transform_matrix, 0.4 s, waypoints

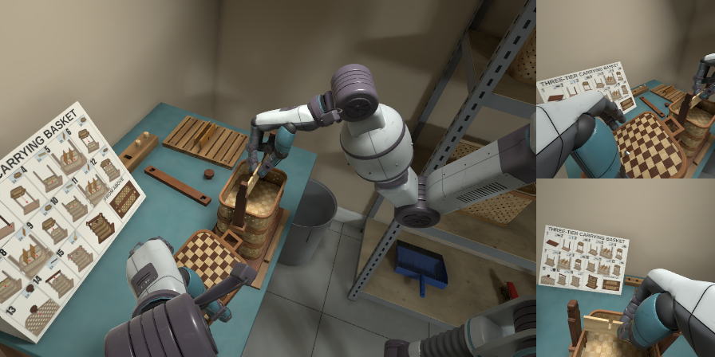R 596 -130 250, 11 33 -94, 97 -26 3, 0, tips 22 49 153, 25 68 155, 9 56 79. L 621 174 253, -18 -46 -87, -91 42 -3, 119, tips 23 21 149, 30 -123 154, 7 -117 155. Base. Camera 487 456 795, 10 -71 -69, -95 -28 15
right matrix: 0.231 0.966 0.113 0.596 0.908 -0.256 0.331 -0.130 0.348 0.027 -0.937 0.250; gripper: 0.000; thumb: 0.022 0.049 0.153; index: 0.025 0.068 0.155; middle: 0.009 0.056 0.079
left matrix: -0.381 -0.906 -0.184 0.621 -0.780 0.422 -0.462 0.174 0.496 -0.033 -0.867 0.253; gripper: 0.119; thumb: 0.023 0.021 0.149; index: 0.030 -0.123 0.154; middle: 0.007 -0.117 0.155
base: 0.000 0.000 0.000

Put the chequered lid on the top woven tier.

right matrix: 0.203 0.972 0.116 0.596 0.916 -0.230 0.330 -0.131 0.347 0.039 -0.937 0.242; thumb: 0.023 0.058 0.150; index: 0.026 0.060 0.152
left matrix: -0.380 -0.906 -0.185 0.621 -0.780 0.422 -0.462 0.174 0.497 -0.032 -0.867 0.254; gripper: 0.106; thumb: 0.021 0.017 0.150; middle: 0.007 -0.107 0.155
